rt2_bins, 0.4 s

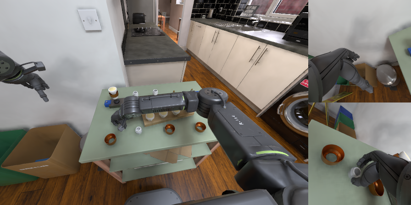R 457 116 27, 0 0 -100, 57 82 0, 39, tips 13 14 104, 20 65 105, 5 66 105, -8 34 55, -18 33 49. L 527 381 221, 0 0 -100, -88 -48 0, 81, tips 13 10 103, 18 -89 104, 3 -90 105, -11 -90 102, -24 -88 86. Base. Head -9 44. Camera 134 -11 491, 70 -11 -70, -15 -99 0

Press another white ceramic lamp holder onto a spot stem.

0 128 128 124 128 128 128 126 128 128 128 128 128 128 128 128 128 128 128 128 128 128 128 128 128 128 128 128 128 0 128 128 128 128 128 128 128 128 128 128 128 128 128 128 128 128 128 128 128 128
